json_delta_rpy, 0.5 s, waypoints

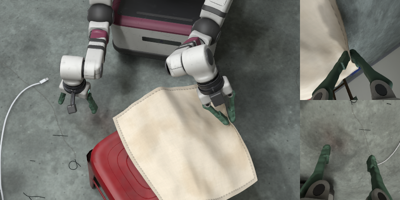R 494 -228 139, 4 -8 -100, -8 -99 7, 100. L 534 246 297, 29 51 -81, -43 83 36, 2. Camera 1052 140 1297, -47 -10 -88, -19 98 -1

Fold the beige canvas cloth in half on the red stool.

{"left": {"position": {"x": 27.4, "y": -32.9, "z": 34.3}, "rotation": {"roll": 15.9, "pitch": 8.3, "yaw": 2.5}, "grip": 0.01}}
